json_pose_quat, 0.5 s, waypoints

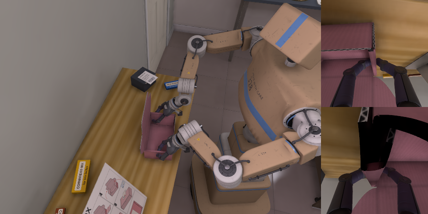R 531 -121 36, 64 -8 -76, 16 99 4, 16, tips 0 -13 144, 0 20 145. L 519 112 57, 54 -9 -83, 17 99 0, 2, tips 0 9 145, 0 -10 145. Base. Camera 546 668 1067, -4 -64 -77, -100 5 1
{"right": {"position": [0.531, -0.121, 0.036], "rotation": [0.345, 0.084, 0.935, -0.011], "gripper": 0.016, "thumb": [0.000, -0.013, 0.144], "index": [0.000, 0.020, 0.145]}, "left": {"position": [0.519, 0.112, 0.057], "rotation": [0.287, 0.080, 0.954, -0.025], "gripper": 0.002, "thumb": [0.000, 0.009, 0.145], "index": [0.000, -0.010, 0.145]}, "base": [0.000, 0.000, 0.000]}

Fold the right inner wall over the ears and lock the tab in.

{"right": {"position": [0.531, -0.123, 0.037], "rotation": [0.346, 0.098, 0.933, 0.028], "gripper": 0.000, "thumb": [0.000, 0.003, 0.137], "index": [0.000, -0.009, 0.131]}, "left": {"position": [0.518, 0.112, 0.052], "rotation": [0.284, 0.082, 0.955, -0.025], "gripper": 0.000, "thumb": [0.000, -0.019, 0.128], "index": [0.000, 0.033, 0.111]}}
